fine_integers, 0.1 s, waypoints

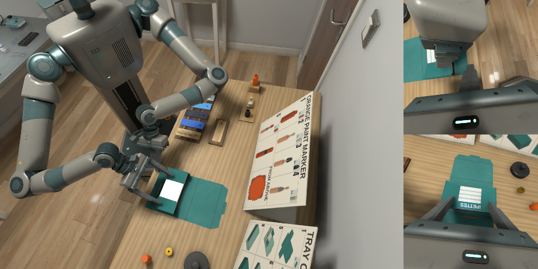R 616 -200 51, 56 29 -78, 47 -88 1, 108. L 515 -163 19, 34 -35 -87, -87 -47 -15, 0. Base. Camera 975 -212 867, -44 30 -84, 69 72 -10
61611,-19956,5076,-27421,-6832,-9734,10767,51493,-16332,1871,24853,-15504,7361,0,0,0,0

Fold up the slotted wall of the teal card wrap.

61457,-19914,4092,-27411,-6961,-9419,10778,52018,-16154,3008,25231,-16275,8543,18,-10,55,-2
